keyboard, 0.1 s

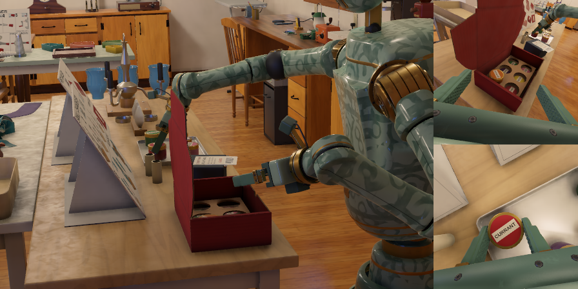R -194 581 2098, -47 88 4, 7 -1 100, 54. L 79 447 1376, -58 36 74, 79 1 61, 110. Base. Camera 630, -1 27 96, 100 3 0

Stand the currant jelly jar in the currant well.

R> r16 s1 x10
